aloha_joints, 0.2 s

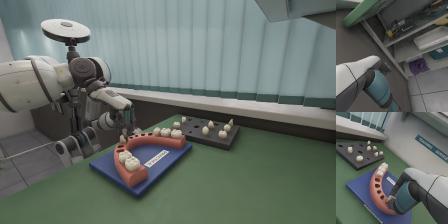R joints 83 74 -66 130 56 -77 59, 590 -314 1186, 7 -1 -100, 100 -5 7, 2, tips 21 43 153, 24 75 154, 9 56 78. L joints -17 3 -12 141 -10 -77 11, 353 126 846, 0 0 -100, -100 0 0, 119, tips 21 14 152, 30 -130 154, 6 -130 154. Torso joints 554. Base. Camera 933 -763 1423, -33 89 -30, 94 34 -4
[-0.301, 0.058, -0.217, 2.460, -0.176, -1.341, 0.187, 1.00, 0.021, 0.014, 0.152, 0.030, -0.130, 0.154, 0.006, -0.130, 0.154, 1.451, 1.292, -1.152, 2.264, 0.977, -1.340, 1.033, 0.02, 0.021, 0.043, 0.153, 0.024, 0.075, 0.154, 0.009, 0.056, 0.078, 0.554, 0.000, 0.000, 0.000]

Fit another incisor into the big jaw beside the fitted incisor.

[-0.297, 0.057, -0.218, 2.458, -0.177, -1.344, 0.186, 1.00, 0.021, 0.013, 0.152, 0.030, -0.130, 0.154, 0.006, -0.130, 0.154, 1.431, 1.290, -1.161, 2.262, 0.954, -1.331, 1.047, 0.00, 0.022, 0.055, 0.149, 0.026, 0.062, 0.150, 0.009, 0.056, 0.078, 0.553, 0.000, 0.000, 0.000]
